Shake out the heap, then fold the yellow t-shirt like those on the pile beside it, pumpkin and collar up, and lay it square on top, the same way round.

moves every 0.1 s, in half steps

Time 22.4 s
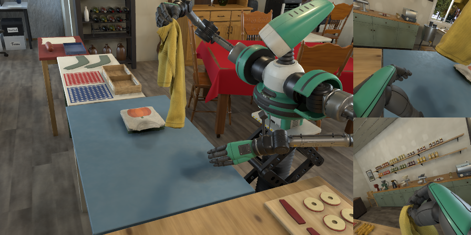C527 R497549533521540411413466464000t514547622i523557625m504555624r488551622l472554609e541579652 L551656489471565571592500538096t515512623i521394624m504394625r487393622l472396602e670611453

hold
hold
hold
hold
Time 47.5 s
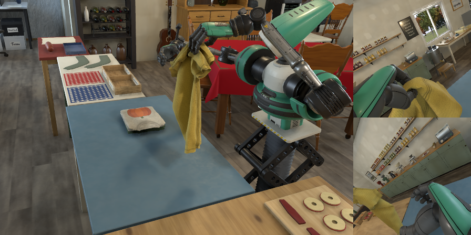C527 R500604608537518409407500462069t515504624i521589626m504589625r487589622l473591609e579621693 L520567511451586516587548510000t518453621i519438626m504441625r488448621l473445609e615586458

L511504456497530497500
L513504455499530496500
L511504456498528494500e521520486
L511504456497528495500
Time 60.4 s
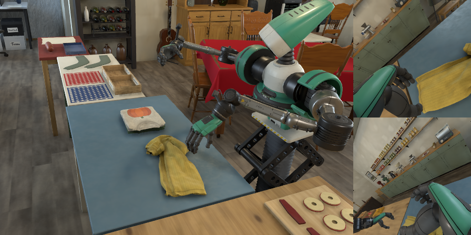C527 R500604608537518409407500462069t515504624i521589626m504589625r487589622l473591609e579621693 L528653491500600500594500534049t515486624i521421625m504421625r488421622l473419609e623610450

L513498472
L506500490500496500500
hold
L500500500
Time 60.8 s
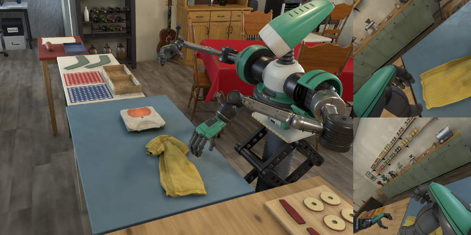C527 R500604608537518409407500462069t515504624i521589626m504589625r487589622l473591609e579621693 L530653487500600500592500538049t515486624i521421625m504421625r488421622l473419609e625610449

hold
hold
L500498500
hold
L500498500
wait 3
R500502500
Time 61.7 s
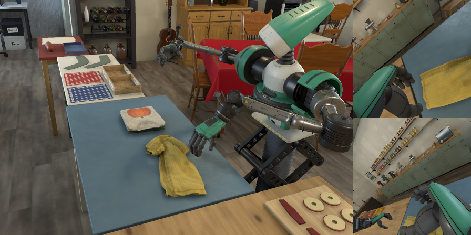C527 R500604608537518409407500462069t515504624i521589626m504589625r487589622l473591609e579621693 L530653487500600500592500538049t515486624i521421625m504421625r488421622l473419609e625610449

R500508500502500499500
R498512499504500499500
R498518499504500501500e497514497
R495524497506500500500e495520495
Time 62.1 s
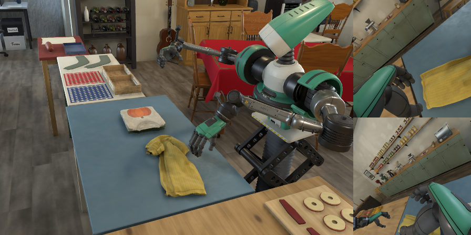C527 R499607607537520409407501462069t515504624i521589626m504589625r487589622l473591609e579622692 L530653487500600500592500538049t515486624i521421625m504421625r488421622l473419609e625610449

R495530497508500500500e495518495
R495536495510500499500e495516495
R496540493510500499500e495516495
R495542489510498499500e490520492
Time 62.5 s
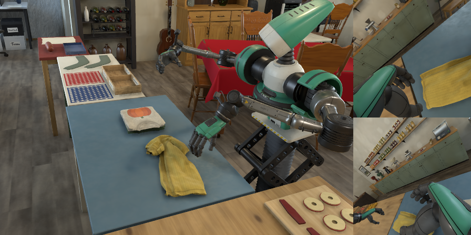C527 R498615606538526411408504462069t515504624i521589626m504589625r487589622l473591609e577626691 L530653487500600500592500538049t515486624i521421625m504421625r488421622l473419609e625610449

R496548485513498501500e489526490
R495548481513498501500e487524489
R495554474515496500500e482524486
R494554470517496502500e477526483
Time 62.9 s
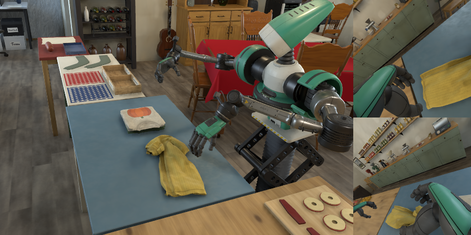C527 R497626602540534415409508460069t515504624i521589626m504589625r487589622l473591609e574631689 L530653487500600500592500538049t515486624i521421625m504421625r488421622l473419609e625610449

R495554466519494503500e475526482
R496554462519494503500e474526480
R497552455520492505500e469520477
R498552451522492507500e467516476
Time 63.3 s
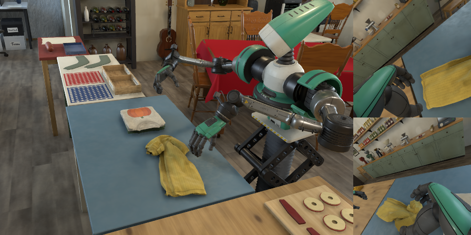C527 R497637594543547423411511456069t515505624i521589626m504589625r487589622l473591609e569636685 L530653487500600500592500538049t515486624i521421625m504421625r488421622l473419609e625610449

R499550449525490508500e462514473
R498546447525490510500e459510471
R497542447526490512500
R497538449528490513500
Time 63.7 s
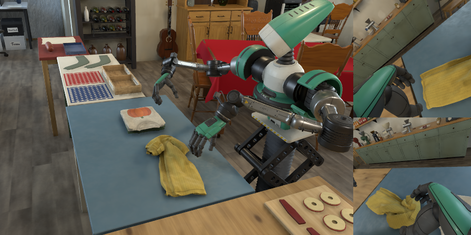C527 R496648583545563437413513452069t515505624i521589626m504589625r487589622l473591609e560638679 L530653487500600500592500538049t515486624i521421625m504421625r488421622l473419609e625610449

R497534449529490517500e459494469
R496530453530490519500e459486471
R493524458528492522500e460480473
R490522463528492522500e462480473
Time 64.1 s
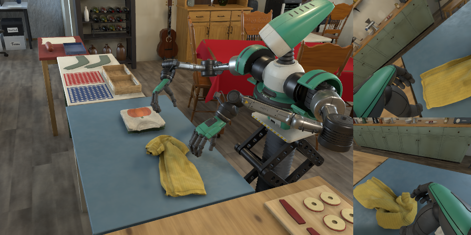C527 R495654575540578452415512449069t515505624i521589626m504589625r487589622l473591609e552636672 L530653487500600500592500538049t515486624i521421625m504421625r488421622l473419609e625610449

R488516468528494522500e464476472
R487512472529494523500e466472474
R484508479527494524500e469470477
R483504484527496524500e472470478
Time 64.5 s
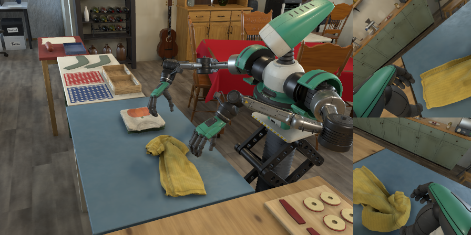C527 R491657570527593474416509447069t515505624i521589626m504589625r487589622l473591609e544631667 L530653487500600500592500538049t515486624i521421625m504421625r488421622l473419609e625610450

R480500489525498524500e477470481
R481498491523498523500e479470483
R481496497520498522500e484472486
R481494499520498520500e486476487
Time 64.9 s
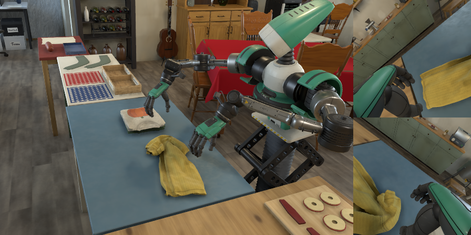C527 R486657569511599490416504446069t515505624i521589626m504589625r487589622l473591609e540625663 L530653487500600500592500538049t515486624i521421625m504421625r488421622l473419609e625610449

R484492500517500516500e489478490
R485494500512500513500e489478490
R488494501509500512500e495484495
R490494503509500510500e494486493
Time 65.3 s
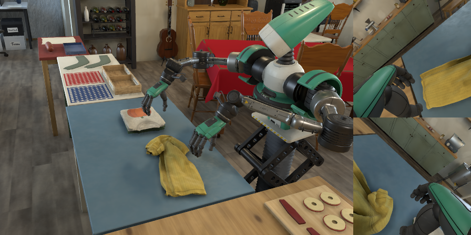C527 R483656570502600498415501447069t515505624i521589626m504589625r487589622l473591609e538620661 L530653487500600500592500538049t515486624i521421625m504421625r488421622l473419609e625610449

R494494502
hold
hold
hold
R502504499501508502500t500501500 L501500498504500501500i500499500r500499500l500499500
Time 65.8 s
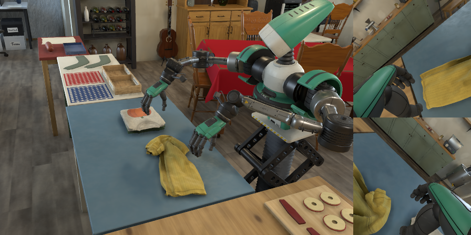C527 R482656570500600500415500447069t515505624i521589626m504589625r487589622l473591609e538619661 L530653487500600500592500538049t515486624i521421625m504421625r488421622l473419609e625610449

R501508498501516502500i500499500m500499500r500499500l500499500 L505500495509500504500t500501500m500499500
R503512495500524500500t501505500i500498500 L506500490519500508500r500499500l500499500
R503512495500530500500t500502500m500498500r500498500l500498500 L508498490523500510500i500499500m500499500r500499500l500499500
R505514495500534500500t500506500i500497500m500498500 L507498488525500510500t500501500r500499500
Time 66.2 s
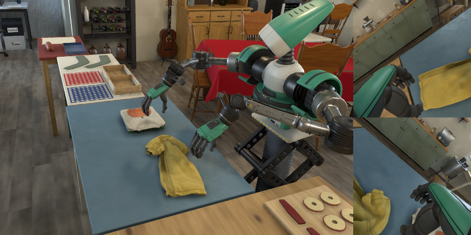C527 R483658569500600500408500461065t515508624i521587626m504588625r487588622l473590609e537620659 L531653486495599511592500538051t515486624i521420625m504420625r488420622l472418609e631611448

R505516495500536500500t501512500i500493500m500495500r500498500l500498501 L508500490525500510500i500498500m500499500r500498500l500499500
R505518495500536500500t500502500i500499500m500499500 L508502490525500510500t500501500r500499500l500499500
R503518495500536500500t500507500i500496500m500496500r500498500l500498500 L508502490525500510500t500502500m500499500r500499500l500499500
R503516495500536500500t499494500i500502500m500499500 L508500490525500510500m500499500l500499500
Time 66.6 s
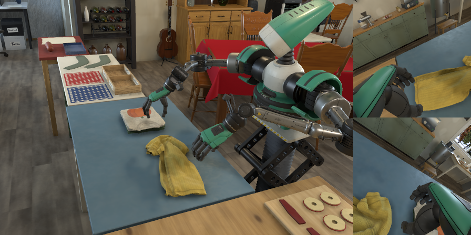C527 R483661568500600500402500482055t515514625i521583626m504585625r487586622l473588609e534622654 L532653484489596526593500538053t515487624i521419625m504419625r488418622l472416609e640613448

R503514495500536500500t500497500i500499500r500497500l499500499 L508502490527500509500i500499500m500499500r500499500l500499500
R503516495500536500500i500501500r500498500l500499500e488502468 L508502490528500511500m500499500
R503516495502536499500r500498500l500498500 L506502490526500512500t500501500i500499500m500499500r500498500l500499500
R503516495502534499500t500505500i500498500m500498500 L506500490525500510500m500499500r500499500
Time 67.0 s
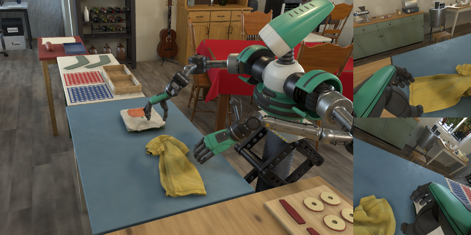C527 R484665567500600500401500512057t515511625i521583626m504584625r487584622l473586609e532624648 L533653483481587546593500538056t515489624i521418625m504418625r487417622l472415609e648614448

R505516495500534500500t500501500r500498500l500498500 L508502490525500510500t500501500i500499500m500499500r500499500l500499500
R503518495500536500500t500505500i500497500 L508502490525500510500t500501500m500499500
R503516495500536500500t501512498i500493499m500496499r500497500l500498500 L508502490525500510500t500501500i500498500m500498500r500499500l500499500
R503518495500536500500t500502500i500499500m500499500 L508502490525500510500t500501500m500499500
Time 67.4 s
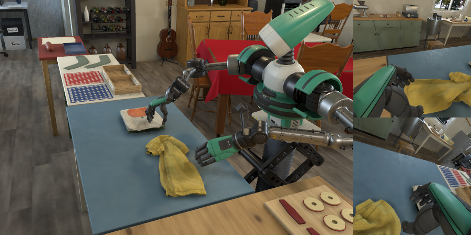C527 R484668566500600500407500536048t515517624i521579625m504581625r487582622l473583609e530626640 L534654481476576560593500537058t515490624i521417625m504417625r487416621l472414609e653614448

R503520495500536500500t500497500i501500500m500498500 L506502490525500510500r500499500
R503524495502536499500i500502500 L505502488527500509500
R503528495500534500500 L506502490528500511500
R503534495500534500500 L507504488528498511500
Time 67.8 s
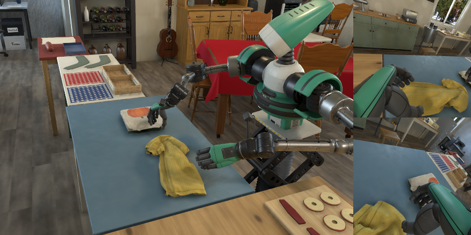C527 R485673565500600500419500559050t515515624i521579625m504579625r487580622l473582609e530630633 L535653480471561573593500537059t515490624i521416625m504416625r487416621l472413609e656615449

R503542495500534500500e501516465 L507504488526500512500
R501546496500526500500 L504502491525500510500
R501550498500518500500 L502502493525500510500
R500548500 L501502498520500507500
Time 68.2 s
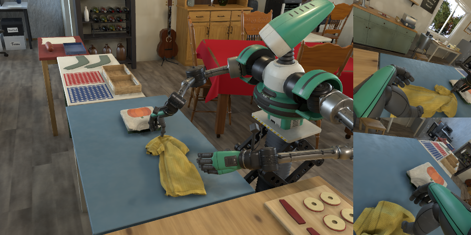C527 R485683564500600500432500573050t515514624i521579625m504579625r487580622l473582609e530634627 L536654478467545583593500538059t515490624i521416625m504416625r487416621l472413609e657616449

R500538500 L501502498516500506500
R500522500
hold
hold
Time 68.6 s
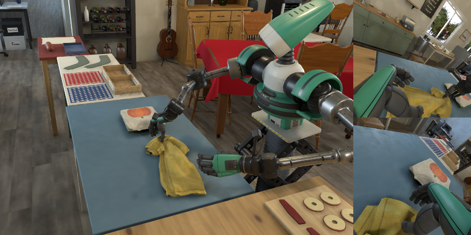C527 R485688564500600500432500574050t515514624i521579625m504579625r487580622l473582609e531636626 L536654478465538586593500538059t515490624i521416625m504416625r487416621l472413609e657617449

hold
hold
hold
L501498502
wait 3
Rt500502500r500497500l500496500
Rt500510499i500495500m500498500
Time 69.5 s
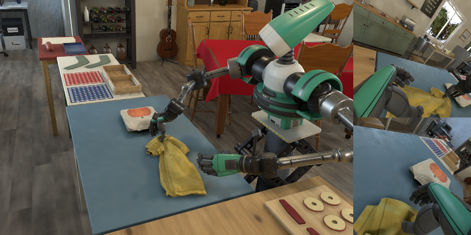C527 R485688564500600500432500574049t515515624i521579625m504579625r487579622l473580609e531636626 L536654478466538586593500537059t515490624i521416625m504416625r487416621l472413609e657617449

Rt500502500i500498500l500498500
Rt500508499i500496500m500497500
Rt501517497i500491499m500494499r500496500l500497500
Rt500501500i500497500m500496500
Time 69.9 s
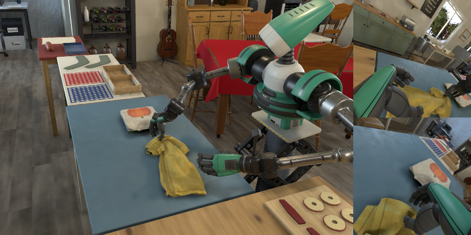C527 R485688564500600500432500574028t516529623i521571625m504574625r487575622l472577609e531636626 L536654478466538586593500537059t515490624i521416625m504416625r487416621l472413609e657617449

Rt500508498i500494499m500496499
Rt499491502i500503501m500500501
Rt500495501i500502500r500496500l500496500
Rt500501500i500498500m500499500r500494500l500493500
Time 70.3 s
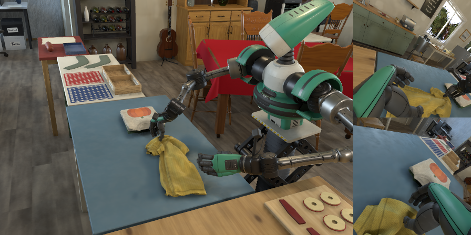C527 R485688564500600500432500574034t515523624i521572625m504573625r487572622l472574609e531636626 L536654478466538586593500537059t515490624i521416625m504416625r487416621l472413609e657617449

Rt500499500i500498500m500498500r500498500l500498500
Rt500505499
Rt501513497i500495499m500496499l500502500
Rt500501500i500499500m500499500
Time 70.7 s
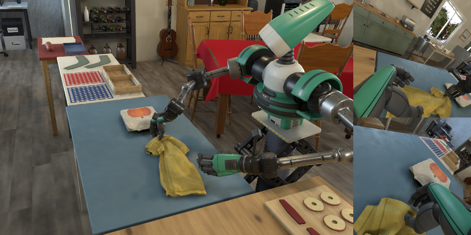C527 R485688564500600500432500574021t516533622i521567625m504569625r487571622l472573609e531636626 L536654478466538586593500537059t515490624i521416625m504416625r487416621l472413609e657617449

Rt501508498i500494499m500497499r500494500l500494500
Rt499493502i500502501m500500501r500496500l500496500 L500500500
Rt501508498i500496499m500497499r500495500l500495500
Rt499494502i500501501m500499501r500501500l500501500
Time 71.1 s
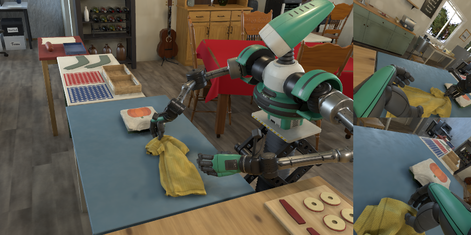C527 R485688564500600500432500574021t516531623i521567625m504568625r487566622l472568609e531636626 L536654478466538586593500537059t515490624i521416625m504416625r487416621l472413609e657617449

Rt499499501i500497500m500496500r500498500l500498500
Rt499494502i500501501m500499501r500498500l500498500
Rt501509498i500496499m500498499r500496500l500496500
Rt500500501i500499500m500498500r500499500l500499500
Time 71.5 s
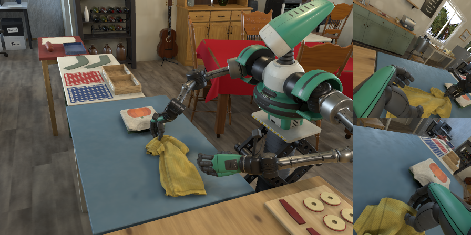C527 R485688564500600500432500574016t515533623i521564625m504565625r487563622l472565609e531636626 L536654478466538586593500537059t515490624i521416625m504416625r487416621l472413609e657617449

Rt500501500m500499500r500497500l500497500
Rt501510497i500494499m500496499r500497500l500497500
Rt503528488i500485495m500492497r500496500l500496500
Rt505536481i499480492m500489496
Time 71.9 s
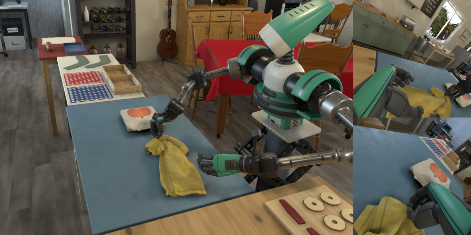C527 R485688564500600500432500574000t516546620i521557624m504559623r487560622l472562609e531636626 L536654478466538586593500537059t515490624i521416625m504416625r487416621l472413609e657617449

Rt499489504i500505502m500502502r500500499l501500500
Rt500500501i500497499m500502501r500498500l501498500
Rt502512495i500489496m500498499r500497500l500497500
Rt502515494i500490497m500495498
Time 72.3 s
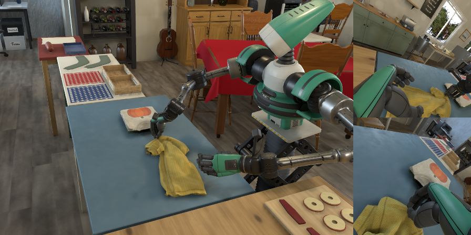C527 R485688564500600500432500574000t516548620i521556623m504558623r487557622l472559609e531636626 L536654478466538586593500537059t515490624i521416625m504416625r487416621l472413609e657617449

Rt503520489i499487495m500494498r500498500l500498500
Rt503516491i499487495m500495499r500498500l500498500
Rt505521488i499483493m500494498
Rt505521487i499482492m501494498
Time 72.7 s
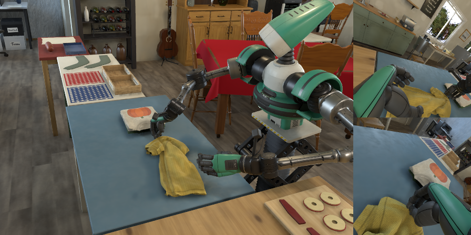C527 R485688564500600500432500574000t515553618i524554624m504554623r487555622l472557609e531636626 L536654478466538586593500537059t515490624i521416625m504416625r487416621l472413609e657617449

Rt505522486i497481491m501493497r500498500l500498500
Rt505519488i495485493m501493497r500498500l500498500
Rt503511493i496493497r500498500l500498500
Rt499480512i498507505m500501503r500495500l500496500
